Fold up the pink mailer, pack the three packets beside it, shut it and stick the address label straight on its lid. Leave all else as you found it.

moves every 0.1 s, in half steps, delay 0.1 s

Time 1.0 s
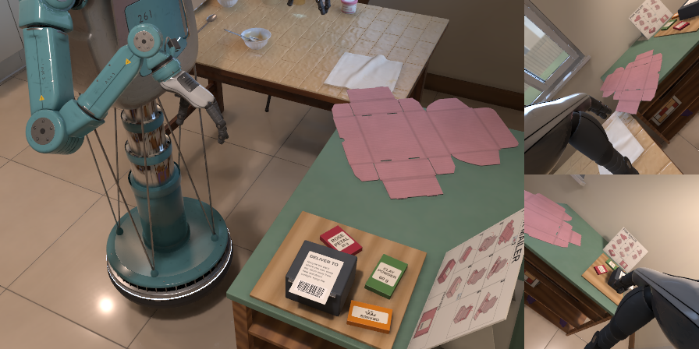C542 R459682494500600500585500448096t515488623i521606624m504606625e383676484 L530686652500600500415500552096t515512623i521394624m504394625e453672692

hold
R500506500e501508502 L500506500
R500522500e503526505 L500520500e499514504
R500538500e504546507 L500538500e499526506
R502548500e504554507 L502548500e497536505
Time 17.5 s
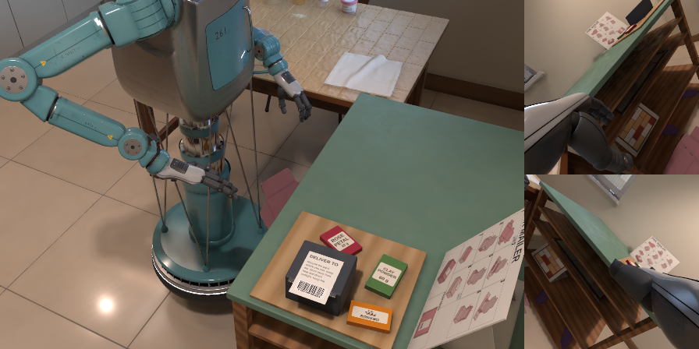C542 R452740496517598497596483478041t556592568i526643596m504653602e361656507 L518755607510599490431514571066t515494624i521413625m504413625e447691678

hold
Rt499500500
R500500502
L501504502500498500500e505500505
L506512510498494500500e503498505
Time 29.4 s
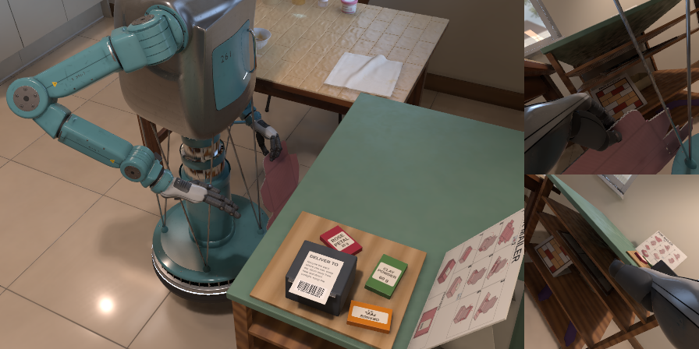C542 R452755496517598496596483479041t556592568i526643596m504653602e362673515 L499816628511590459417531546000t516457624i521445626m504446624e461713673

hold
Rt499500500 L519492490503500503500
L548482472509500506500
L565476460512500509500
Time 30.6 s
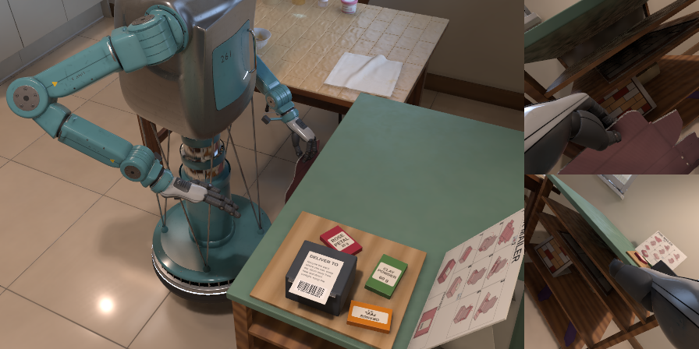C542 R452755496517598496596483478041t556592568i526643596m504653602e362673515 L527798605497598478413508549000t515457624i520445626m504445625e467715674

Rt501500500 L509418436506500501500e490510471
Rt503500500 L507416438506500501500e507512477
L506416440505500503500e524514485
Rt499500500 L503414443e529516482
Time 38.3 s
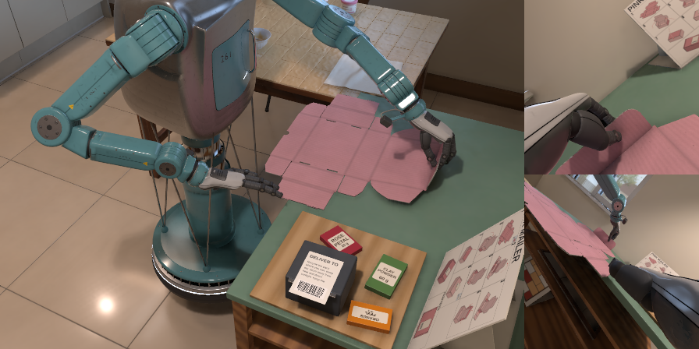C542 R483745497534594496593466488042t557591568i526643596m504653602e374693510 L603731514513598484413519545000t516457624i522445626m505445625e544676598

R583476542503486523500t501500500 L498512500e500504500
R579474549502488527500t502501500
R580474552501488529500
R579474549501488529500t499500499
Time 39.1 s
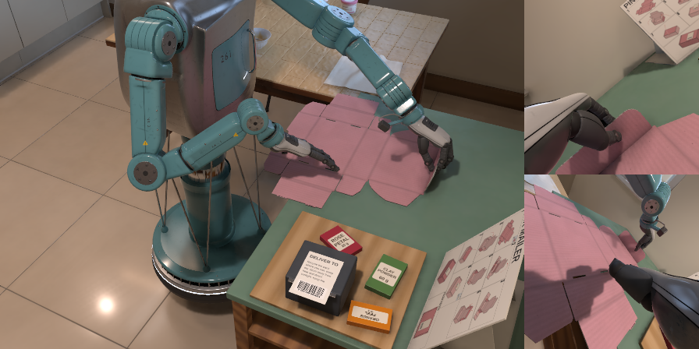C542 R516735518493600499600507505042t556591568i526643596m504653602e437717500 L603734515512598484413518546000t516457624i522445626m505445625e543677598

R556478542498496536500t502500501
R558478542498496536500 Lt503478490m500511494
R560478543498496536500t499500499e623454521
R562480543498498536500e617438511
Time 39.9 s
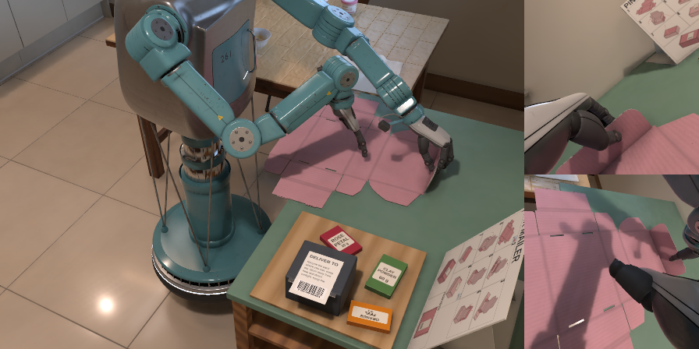C542 R537727534446584494584554508042t556591568i526643596m504653602e482699507 L603734515512598484413518546000t516457624i522445626m505445625e543676598

R499500498
Rt499500500
hold
R500508502
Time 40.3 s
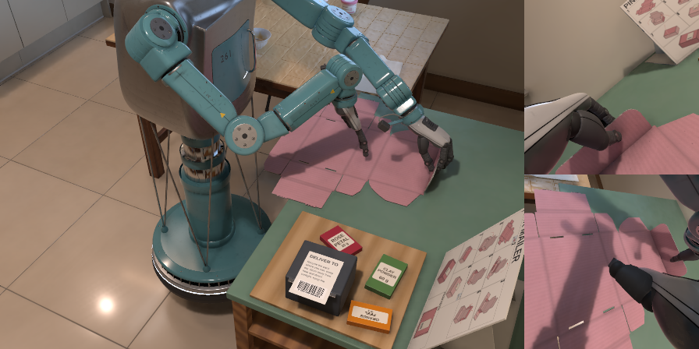C542 R537727534446584495584554508042t557591569i526643596m504653602e482698507 L603734515512598484413518546000t516457624i522445626m505445625e543676598

R499516506500502502500e499500496
R496520507t501500500e499498494
R496520507501504502500t502500500e497500493
R491522504501502504500e495500488
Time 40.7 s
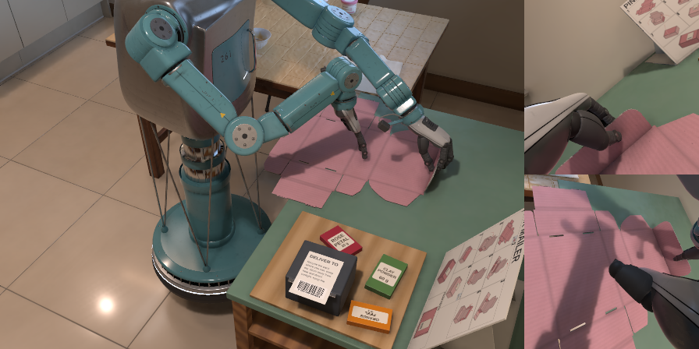C542 R537730535445583495583555507042t556591568i526643596m504653602e482698507 L603734515512598484413518546000t516457624i522445626m505445625e543677598

R486524499t499500500e492498482
R488518497500500502500e492498484
Rm501498503 L500502498
R496512499m500496506
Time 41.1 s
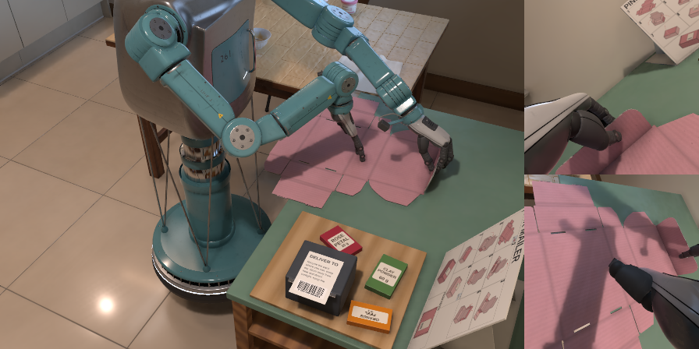C542 R535733536445584495583555506043t556591568i526643596m504655599e480698503 L603734515513598484413519546000t516457624i522445626m505445625e543677598

Rt501500500
Rt503500500m500493508 Lt502482493i497521490m500509495
L502500499t501492498i499509497m500504498
Rt499500500m500498503 L505500497t500501500i499500500m500499500
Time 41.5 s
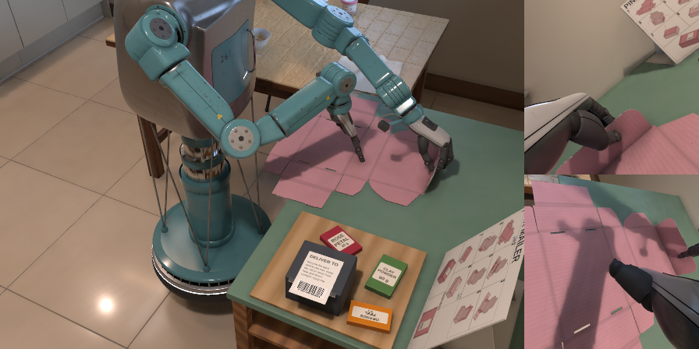C542 R535733536447584496584554506043t557591568i526643596m504655601e480698503 L603734515513598484413519546000t516457624i522445626m505445625e543677598

Rm500498502 L505498495i499499500
Rm500499500 L505496495t500502500i500499500m500498500e499488494
Rm500501498 L505498497i500499499m500498499
Rt501500500m500499500 L505496497t500505500i500497499m500496500
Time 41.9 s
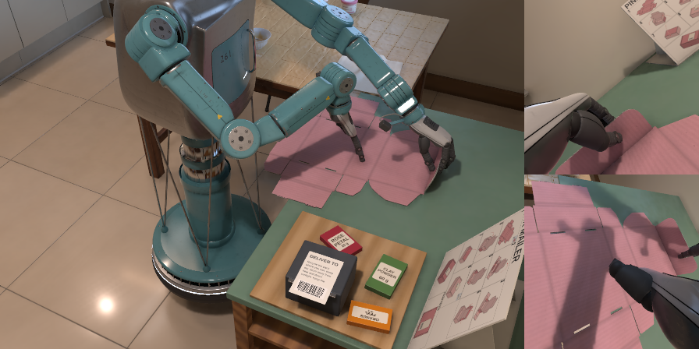C542 R535733536447584496584553506043t556591568i526643596m504655600e480698503 L603733514512598484413519546002t516459624i522441627m505443625e543675597

Rt503500500m500496504 L505492497t500513499i499492498m500490500
Rt502500501m500494508 L505482497t499521499i500486498m499486500
Rt499500500m500495507 L505478497t499521500i499480498m499486500
L504476499t499514500i498481498m499488500
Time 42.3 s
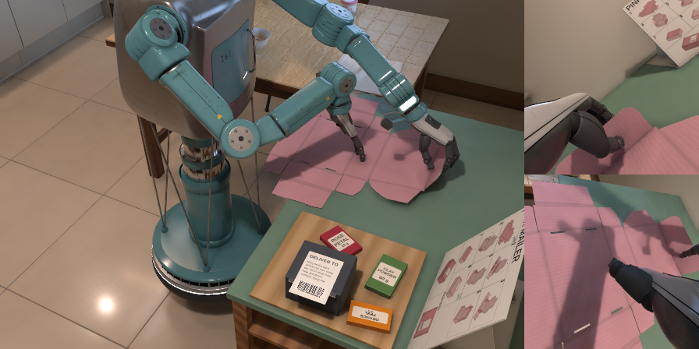C542 R535733536447584496584554506043t558591569i526643596m504655599e480698503 L604731514513598483413519546028t516474624i522430625m505431625e543673596

Rm500493508 L504476499i498486498m500494500
Rm499491510 L504476499t500502500i500499501m500497500
Rt501500500m499490511 L497466512502504500500i501506502
Rt503500500m499489511 L488448532506510501500i501508502
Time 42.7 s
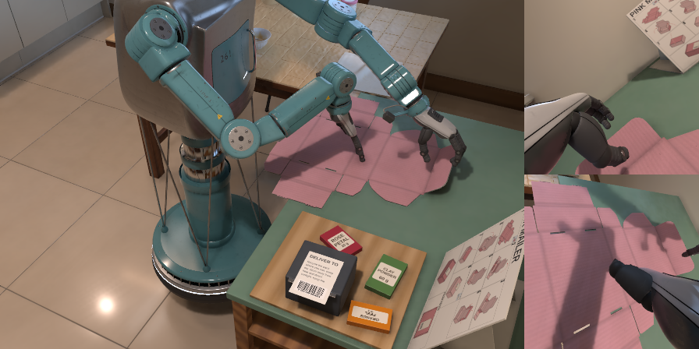C542 R535733536447585496584553506042t556591568i526643596m504654601e480698503 L605725514513598484413519546049t515484624i521416624m504423625e547672600

Rm499491509 L480442549508516502500e556480583
Rt499500500m500493507 L472448557508518502500
L463470571506520501500
Rm501494506 L453486587504522501500
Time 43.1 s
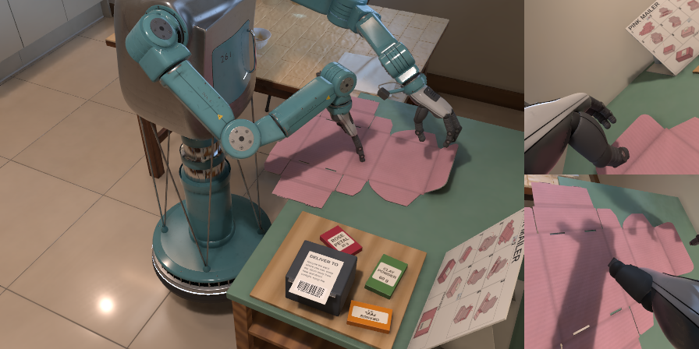C542 R536733536447585496585553506042t558591568i526643596m504654602e480699503 L601715523511598487418517555046t515484624i521422625m504422625e555669613

L446500598504522501500
Rt501500500m501493507 L443502600506522501500
Rt502500501m501492508 L442504597506522501500
Rm501492509 L444502596504522499500
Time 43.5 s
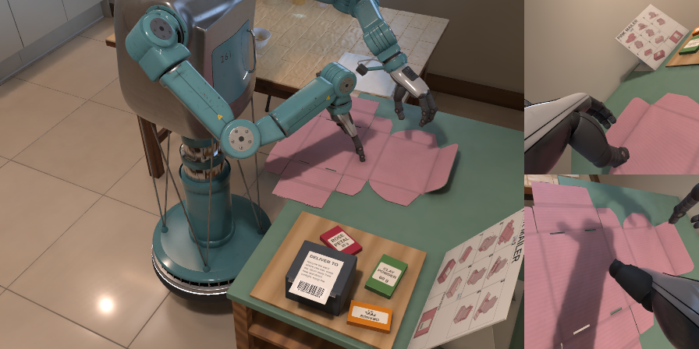C542 R535733536447585496584553506042t556592568i526643596m504654601e480699503 L589713542510599488428516568046t515484624i521423625m504422625e560670638

Rt499500500m500491510 L442508595504522501500
L439514592504522501500
Rm500490510 L437528586501520502500
Rt500500499 L434540579500518502500
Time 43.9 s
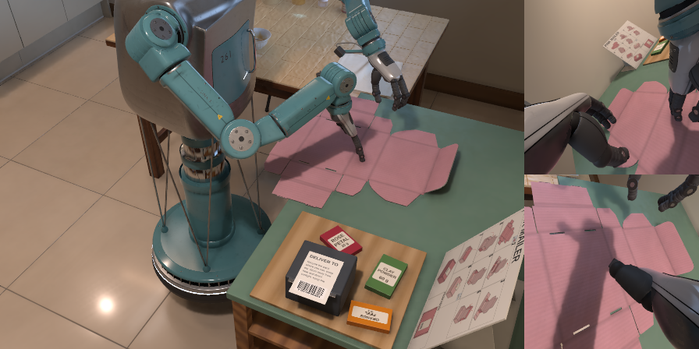C542 R536733536447585496585553506042t556592569i526643596m504654602e480699503 L577714563510599488440515578046t515484624i521423625m504422625e558670661

Rt501500500m500491509 L431546576497518503500
Rt503500500 L431546574497518503500e458494583
Rm500492508 L431546574498516501500e455488578
Rt499500500 L432544572498516501500
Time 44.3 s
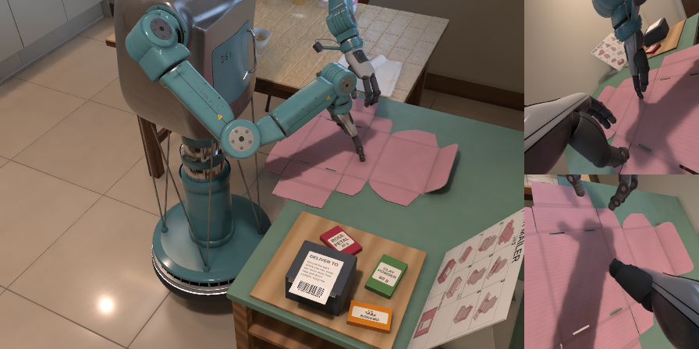C542 R536733536447585496585553506042t557592568i526643596m504653602e480699503 L562723579507599485451516585046t515484624i521423625m504422625e549671680

Rm500493507 L433546573498516501500
L433546573498516501500
Rm500492508 L433546573498516501500
Rt501500500 L434544571498516501500
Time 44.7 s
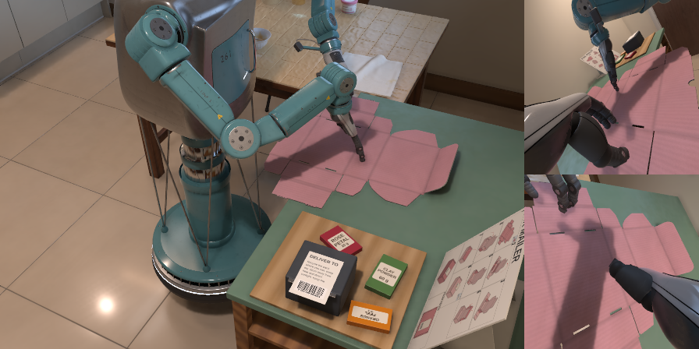C542 R536733536447585496585553506042t556592568i526643596m504654601e480698503 L548732595505598482461518590046t515484624i521423625m504422625e538668694

Rt502500500m500491509 L456530547500512502500
L481512518500506502500
Rt499500499m500490510
Rm500491510
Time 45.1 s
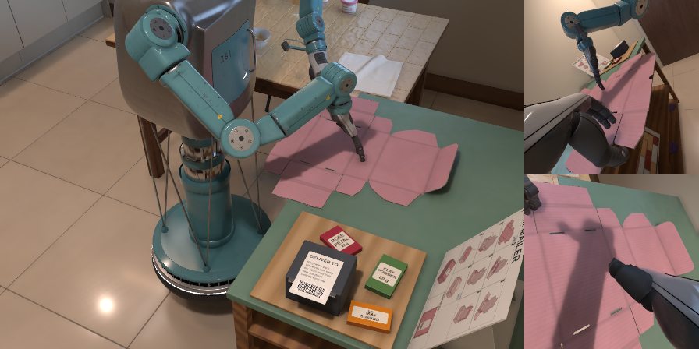C542 R536733536447585496585553506042t557592568i526643596m504654601e480698503 L538738605503598481469519593046t515484624i521423625m504422625e532663701

R492512498t498499500m500492509
Rt500500501 L502496499
Rt501500501e500488508 L502488499e495494503
R494514499t502500501e497478512 L502480500e489486504
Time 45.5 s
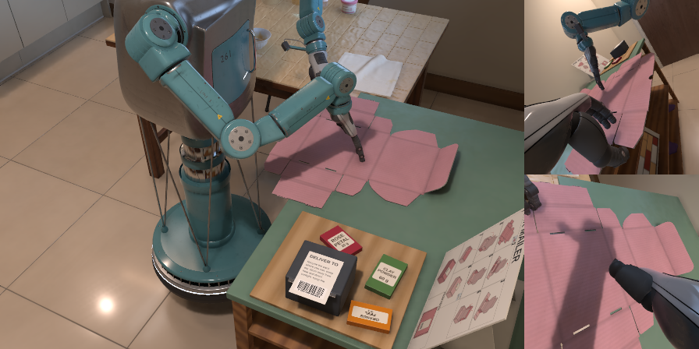C542 R535733536447585496585553506042t556591568i526643596m504654602e480698503 L538738605503598481469519593046t515484624i521423625m504422625e532663701

Rt502500500m500493507e494472515 L500472500e489480504
Rt499500499m500495505e494472515 L500468498e489478504
R492514498m500496503e494468517 L500466498e489474504
Rm500496504e494466517 L500464500e489474504
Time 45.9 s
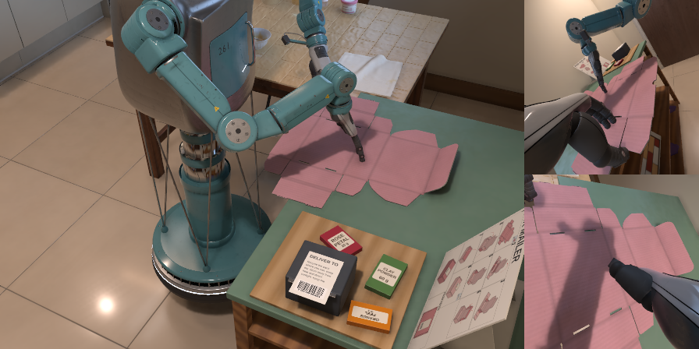C542 R535733536447585496584553506042t557592568i526643596m504654601e477691505 L538731605503598481469519593046t515484624i521423625m504422625e529658702

Rm500495505e498468518 L502466500e489474504
R494512499t501500500m499494507e498474516 L502474500e489480504
R494510499t502500501m499493509e501480515 L502480499e491488502
Rm499494507e504486511 L500488498e493496503
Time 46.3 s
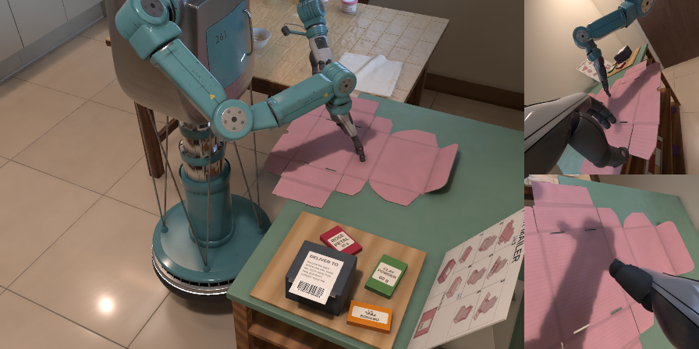C542 R535733536447584496584554506042t556592568i526643596m504654600e475686507 L538725605503598481469519593046t515484624i521423625m504422625e526653703

Rt499500500m500493508 Le495500503
Rm500492508 L502500500
Rm501492508
Rm501493507
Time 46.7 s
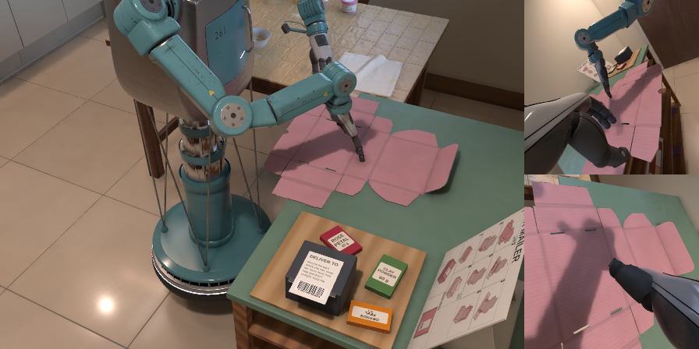C542 R535733536447585496584553506042t556592568i526643596m504654602e475685507 L538724605503598481469519593046t515484624i521423625m504422625e526654703

Rt501500500m502493507
Rt503500500 Lt513491500i500487500m500488500
Rt502500501m502492508 Lt512488502i499492501m500485502
Rt499500500 Lt512477496i500485499m500485501
Rm501491509 Lt509472490i502485498m500484500
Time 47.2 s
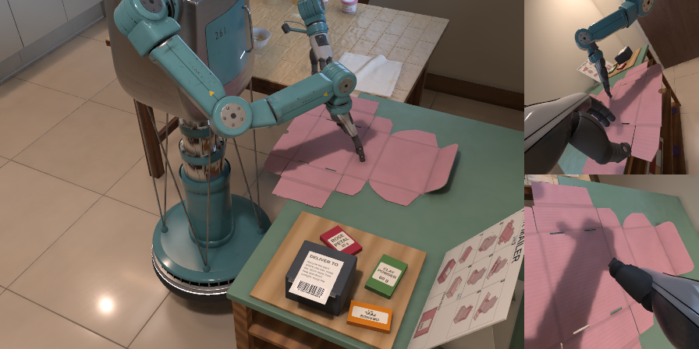C542 R535733536447585496584553506042t558591568i526643596m505654601e475685507 L538724605503598481469519593049t524478625i521414626m504413626e526653703

Rm501491510 Lt508472488i502485498m500484499
Rm500492509 Lt506474485i502485497m500484498
Rt501500500 Lt503477482i502485495m500484496
Rt503500501m499492509 Lt501479481i502485495m500484496
